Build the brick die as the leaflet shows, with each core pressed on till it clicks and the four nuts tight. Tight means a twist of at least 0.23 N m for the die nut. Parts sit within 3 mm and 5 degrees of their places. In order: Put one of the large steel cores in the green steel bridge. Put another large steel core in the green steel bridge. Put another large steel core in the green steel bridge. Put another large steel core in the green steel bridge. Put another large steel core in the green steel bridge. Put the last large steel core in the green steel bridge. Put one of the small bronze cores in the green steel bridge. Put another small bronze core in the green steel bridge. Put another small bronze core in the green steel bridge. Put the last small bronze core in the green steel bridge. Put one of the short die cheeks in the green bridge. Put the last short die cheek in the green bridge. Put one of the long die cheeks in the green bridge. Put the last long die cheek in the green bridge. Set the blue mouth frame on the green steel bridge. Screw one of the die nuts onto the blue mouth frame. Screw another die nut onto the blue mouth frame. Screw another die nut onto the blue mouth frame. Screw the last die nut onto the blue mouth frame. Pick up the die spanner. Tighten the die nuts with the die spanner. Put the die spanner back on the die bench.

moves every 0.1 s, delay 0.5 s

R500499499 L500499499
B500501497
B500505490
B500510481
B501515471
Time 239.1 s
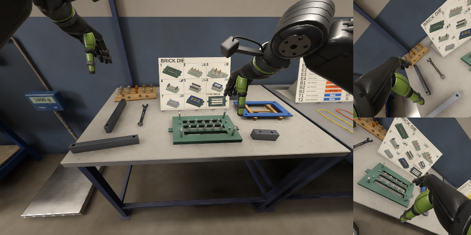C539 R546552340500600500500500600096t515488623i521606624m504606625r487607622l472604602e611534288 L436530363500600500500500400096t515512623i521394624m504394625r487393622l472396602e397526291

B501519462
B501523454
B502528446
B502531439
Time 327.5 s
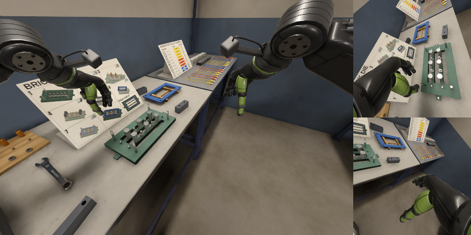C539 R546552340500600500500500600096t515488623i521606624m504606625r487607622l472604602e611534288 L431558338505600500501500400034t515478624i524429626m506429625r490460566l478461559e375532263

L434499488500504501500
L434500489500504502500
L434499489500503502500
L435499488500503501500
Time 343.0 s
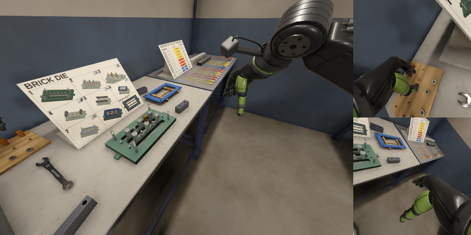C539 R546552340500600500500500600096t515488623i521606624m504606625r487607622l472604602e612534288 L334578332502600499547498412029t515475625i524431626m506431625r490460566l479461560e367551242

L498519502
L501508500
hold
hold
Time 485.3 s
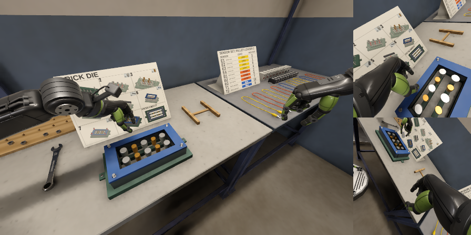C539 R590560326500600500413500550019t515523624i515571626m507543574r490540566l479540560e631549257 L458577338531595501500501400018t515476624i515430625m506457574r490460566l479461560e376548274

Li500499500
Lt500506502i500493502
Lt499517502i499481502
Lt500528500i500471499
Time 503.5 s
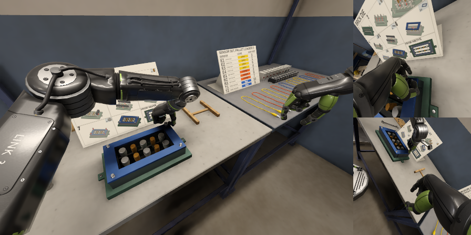C539 R589559326500600500413501550019t515523624i515571626m507543574r490540566l479540560e631549257 L486592354500600499590500457013t521473608i518434607m506456574r490459566l479461559e442528309

L509500519500492500500t501501500
L505500519500492499500i501504499e519517504
L493500513500492500500i501506498e504516504
L481500505500492500500i500504499e491504502
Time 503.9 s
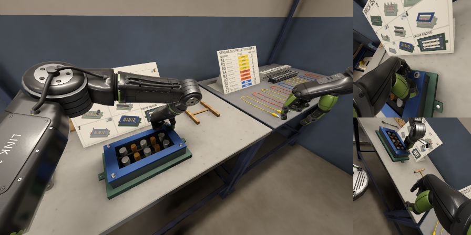C539 R589559326501600500413501550019t515523624i515571626m507543574r490540566l479540560e631549257 L489592349500600499595500469011t517471606i518434608m506456574r490459566l479461559e447529310

L481499493501493500500i500501500e488492499
L489498482501493500500i500499500e492487497
L496498477500492500500e498486496
L499499476500492500500t497498499e501487496
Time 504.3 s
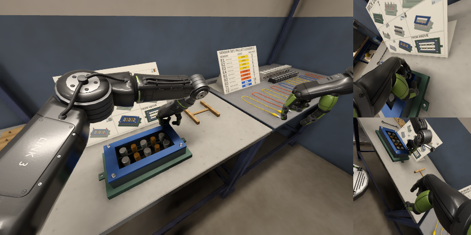C539 R589559326500600500413501550019t515523624i515571626m507543574r490540566l479540560e631549257 L492592357500600499598500482012t518472606i518433608m506456574r490459566l479461559e453535311

L499499484500495500500t496497499e501492497
hold
hold
Lt501500500
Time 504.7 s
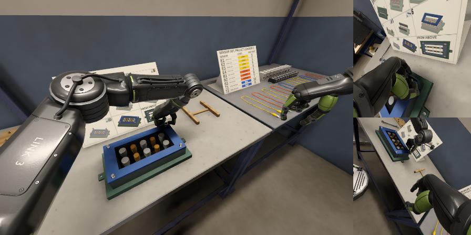C539 R589559326500600500413501550019t515523624i515571626m507543574r490540566l479540560e631549256 L486592353500600499600500493014t521474607i518435607m506456574r490459566l479461559e449530310

hold
hold
L499499498
hold
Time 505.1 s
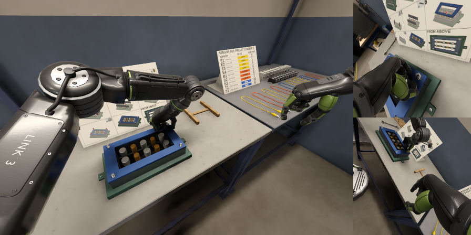C539 R589559326500600500413501550019t515523624i515571626m507543574r490540566l479540560e631549257 L486592348500600499600500499011t517471606i518434607m506456574r490459566l479461559e449528310

hold
L508498500
L515497502e517508502
L512498509e516515504
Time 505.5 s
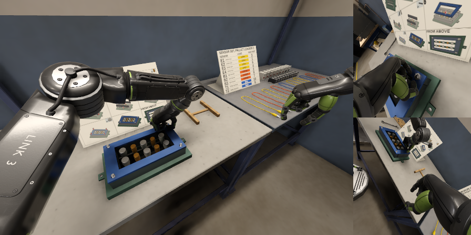C539 R589559326500600500413501550019t515523624i515571626m507543574r490540566l479540560e631549257 L486592348500600499600500499011t518471606i518434607m506456574r490459566l479461559e449528309

L505500516e513518504
L502500520i500501500e514517503
L501499521e513514502
L492500513i501507499
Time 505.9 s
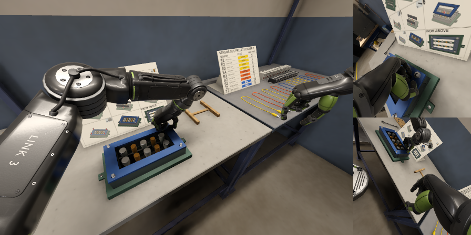C539 R589559326500600500413501550019t515523624i515571626m507543574r490540566l479540560e631549257 L490592349500600499600500499011t518471606i518434607m506456574r490459566l479461559e453530310

L482500501
L482498490i500501500e479491500
L490498481i500499500e486485497
L495499478e491484496
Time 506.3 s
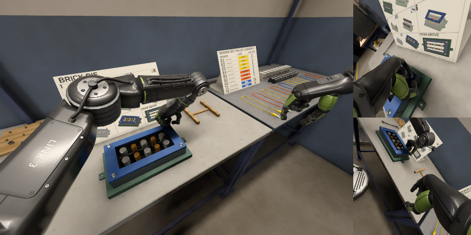C539 R589559326501600500413501550019t515523624i515571626m507543574r490540566l479540560e631549257 L492592357500600499600500500012t518471606i517432608m506456574r490459566l479461559e458537311

L498499477t497498499
L505499484t495497498
L515499495t497498499
L515500508t499500500e521514503
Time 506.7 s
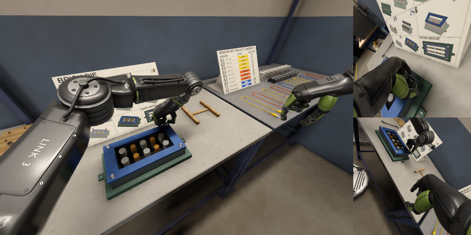C539 R589559326500600500413501550019t515523624i515571626m507543574r490540566l479540560e631549257 L486592354500600500600500499013t520473607i518435608m506456574r490459566l479461559e450533311

L508500517e517516503
L503500520t501500500e516513502
L501499520t501500500i501504499
L492500513i501506498
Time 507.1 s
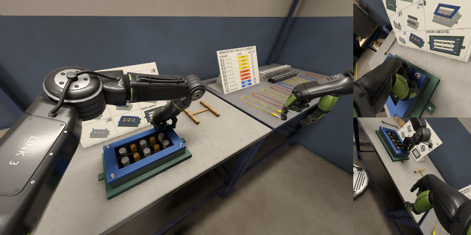C539 R589559326501600500413501550019t515523624i515571626m507543574r490540566l479540560e631549257 L489592349500600499600500499011t517471606i518434608m506456574r490459566l479461559e451531311

L482500502
L483498490i500501500e481490500
L490498481i500499500e487483497
L495498477e492484497
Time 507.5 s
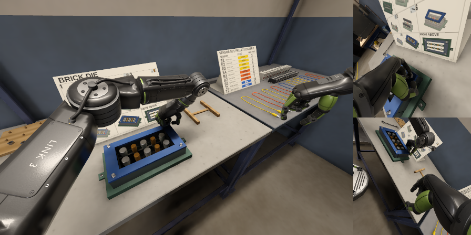C539 R589559326500600500413501550019t515523624i515571626m507543574r490540566l479540560e631549257 L492592357500600499600500500012t517472606i517432609m506456574r490459566l479461559e457537311

L497499478e493489497
L505499485t495497498e504497499
L516499496e517509502
L516500508t499500500e520516503
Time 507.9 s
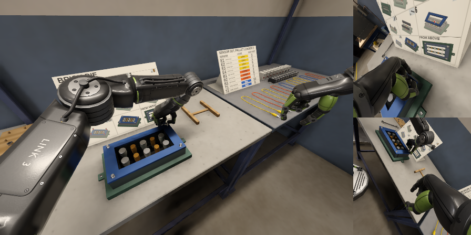C539 R589559326500600500413501550019t515523624i515571626m507543574r490540566l479540560e631549257 L486592354500600500600500499013t520474607i518435608m506456574r490459566l479461559e450533311

L508500517t501500500e516516503
L503500520
L501499520i501505499
L491500512
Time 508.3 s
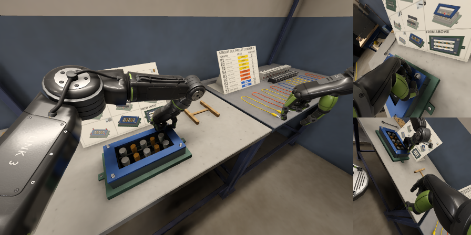C539 R589559326501600500413501550019t515523624i515571626m507543574r490540566l479540560e631549257 L489592349500600499600500499011t517472606i518434608m506456574r490459566l479461559e451531311

L481499502i500504499
L482498490i500500499e481490500
L491498481i500499500e487485497
L496499477e491484496
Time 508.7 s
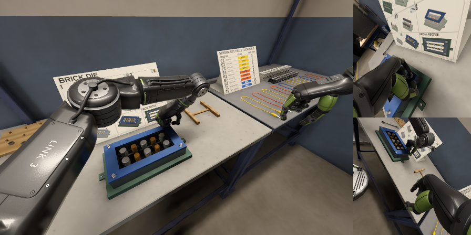C539 R589560326500600500413501550019t515523624i515571626m507543574r490540566l479540560e631549257 L492593357500600499600500500012t517472606i517432608m506456574r490459566l479461559e458537311

L497499477e493489497
L505499484t495497498
L516499496e517507501
L515500508e519514503
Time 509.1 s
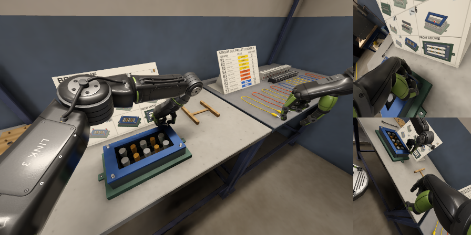C539 R589559326500600500413501550019t515523624i515571626m507543574r490540566l479540560e631549256 L486592354500600500600500499013t520473607i518435607m506456574r490459566l479461559e450533311

L508500517t501500501e516518504
L503500520
L501500520i501504499
L492500513i501506498
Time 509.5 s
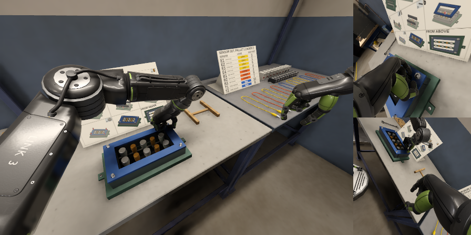C539 R589559326501600500413501550019t515523624i515571626m507543574r490540566l479540560e631549257 L490592349500600499600500499011t517471606i518434608m506456574r490459566l479461559e452531311

L481499502i500504499
L482498490i500501500e480489500
L490498481e487484497
L495498478i500499500e492484496
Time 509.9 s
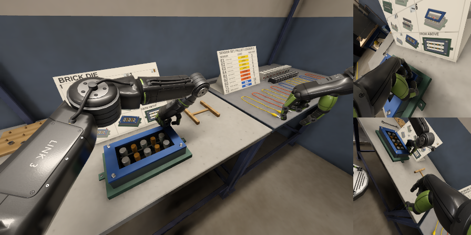C539 R590559326500600500413501550019t515523624i515571626m507543574r490540566l479540560e631549257 L492593357500600499600500500012t518471607i517432608m506456574r490459566l479461559e457537311

L497499477t497498499e494488497
L505499484t495496497e504497499
L516499496e517509502
L515500508t500499499e520516504
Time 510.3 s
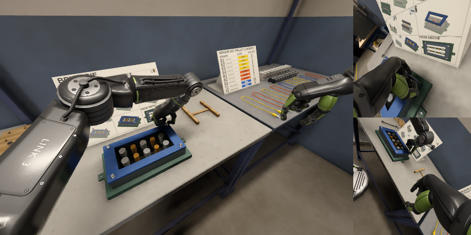C539 R589559326500600500413501550019t515523624i515571626m507543574r490540566l479540560e631549256 L486593354500600500600500499013t520474608i518435608m506456574r490459566l479461559e450533311

L508500517e516516503
L503500520500500500500t501501501e515512501
L501499520t500501501i501504499e515508500
L492499513i501506498
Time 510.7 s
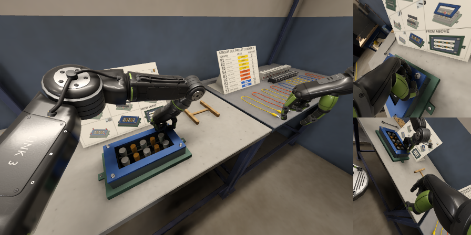C539 R589559326501600500413501550019t515523624i515571626m507543574r490540566l479540560e631549257 L489592349500600499600500499011t517471606i518434608m506456574r490459566l479461559e451531311

L481500502
L482499490i500501500e480490500
L491498481e487485497
L498498477i500499501e494483495
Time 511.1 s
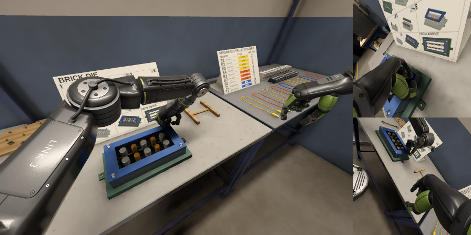C539 R589559326500600500413501550019t515523624i515571626m507543574r490540566l479540560e631549257 L492593357500600499600500500012t518472606i517432608m506456574r490459566l479461559e458536311

L501499476e497485495
L499498484t496497498e499491497
hold
Lt500499500
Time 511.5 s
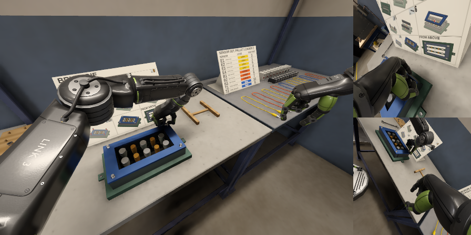C539 R589559326500600500413501550019t515523624i515571626m507543574r490540566l479540560e631549256 L486593354500600500600500499013t520474608i518435608m506456574r490459566l479461559e450533311

L500500500t501500500
hold
hold
L507499499
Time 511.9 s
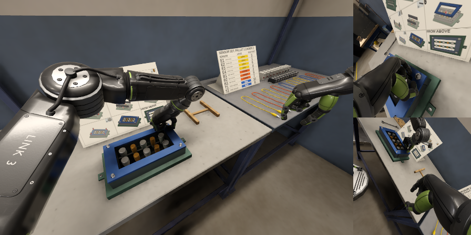C539 R589559326500600500413500550019t515523624i515571626m507543574r490540566l479540560e631549257 L486592348500600499600500499011t517472606i518434608m506456574r490459566l479461559e449528310

L514498501e515508502
L512499509e515514503
L505500516e513517504
L502500520e513517503
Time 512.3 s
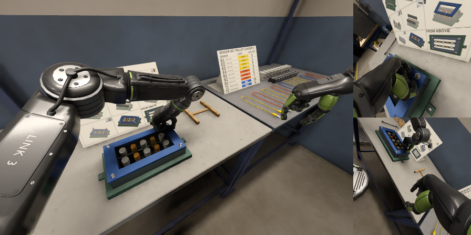C539 R589559326500600500413501550019t515523624i515571626m507543574r490540566l479540560e631549257 L486593348500600499600500499011t518471606i518434608m506456574r490459566l479461559e449528309

L501499521i501504498e512516502
L492500512i501506497
L481500501
L482498490i500501500e479490500
